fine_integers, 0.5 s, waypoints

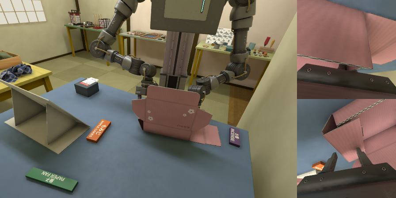R 369 -146 90, 48 3 -88, 24 96 17, 60. L 411 110 21, 54 -4 -84, 7 100 0, 2. Base. Camera 1018 -50 586, -83 -10 -55, -16 99 6
36922,-14621,9011,3827,26234,1443,5988,41096,10952,2129,880,25720,-260,237,0,0,0

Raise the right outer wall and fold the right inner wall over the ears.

38125,-11188,7393,2974,26504,867,4895,41133,10935,1721,890,25668,-264,0,-4,-1,-1
